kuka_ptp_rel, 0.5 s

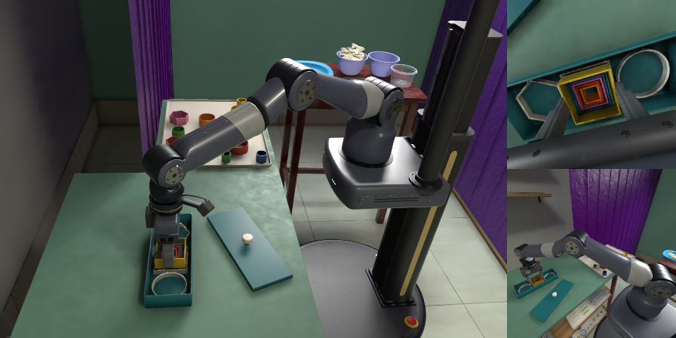R joints -31 75 27 0 78 32, 631 344 44, 0 0 -100, 2 100 0, 65. Torso joints 486. Base. Camera 581 1075 754, -14 -82 -56, -99 13 6

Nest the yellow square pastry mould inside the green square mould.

PTP_REL {A1 0.00, A2 0.86, A3 0.18, A4 0.00, A5 -1.04, A6 0.00}
GRIP(55.9)
